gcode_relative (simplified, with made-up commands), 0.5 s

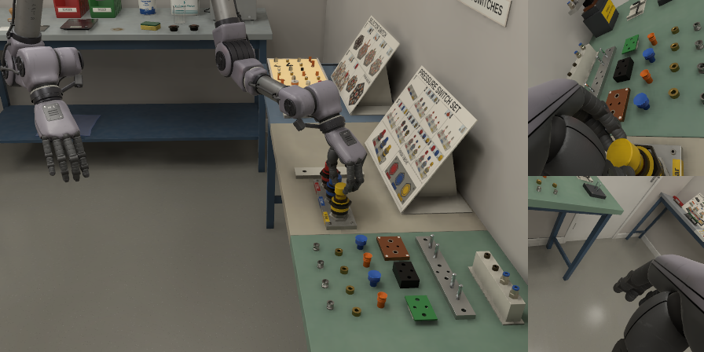R 350 -300 213, 0 0 -100, 100 0 0, 96, tips 15 -12 123, 26 105 124, 5 106 125, -16 106 122, -40 102 103. L 601 270 104, 0 0 -100, -99 -10 0, 24, tips 15 -27 124, 22 -67 125, 5 -65 125, -12 -43 55, -28 -41 50. Base. Camera 1472 -542 781, -73 48 -49, 55 84 1

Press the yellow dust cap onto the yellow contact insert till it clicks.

T2 G91 G1 X-0.7 Y1.1 Z-12.2 A0.0 B0.0 C0.0 S8.5
